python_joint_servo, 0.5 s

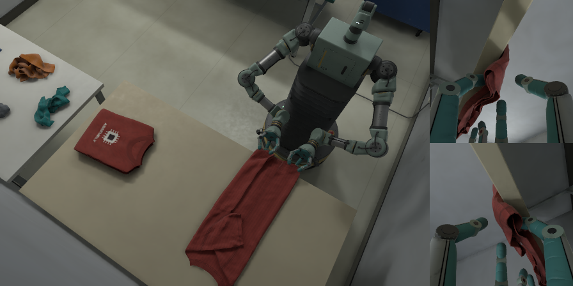R joints 60 29 -104 107 -11 -95 16, 601 -75 27, 99 15 0, -12 86 -50, 51, tips 0 -34 147, 29 17 147, -29 17 147. L joints 64 30 -111 109 -7 -100 22, 595 92 27, 99 -13 0, 12 85 51, 51, tips 0 34 146, 29 -17 146, -29 -16 146. Torso joints 259. Base. Camera 1334 73 1506, -38 -23 -90, -56 83 2
right.servo_j([1.043, 0.503, -1.816, 1.859, -0.186, -1.651, 0.286])
right.gripper.move(0.051)
right.move_thumb(0.000, -0.034, 0.147)
right.move_index(0.029, 0.017, 0.147)
right.move_middle(-0.029, 0.017, 0.147)
left.servo_j([1.121, 0.522, -1.938, 1.898, -0.119, -1.743, 0.392])
left.gripper.move(0.051)
left.move_thumb(0.000, 0.034, 0.146)
left.move_index(0.029, -0.017, 0.146)
left.move_middle(-0.029, -0.016, 0.146)
torso.move(0.259)
base.move(0.000, 0.000, 0.000)

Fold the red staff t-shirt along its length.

right.servo_j([1.030, 0.495, -1.821, 1.837, -0.203, -1.644, 0.298])
right.gripper.move(0.036)
right.move_thumb(0.000, -0.027, 0.146)
right.move_index(0.023, 0.013, 0.146)
right.move_middle(-0.022, 0.012, 0.147)
left.servo_j([1.110, 0.516, -1.944, 1.873, -0.135, -1.734, 0.406])
left.gripper.move(0.030)
left.move_thumb(0.000, 0.022, 0.144)
left.move_index(0.017, -0.010, 0.143)
left.move_middle(-0.016, -0.010, 0.143)
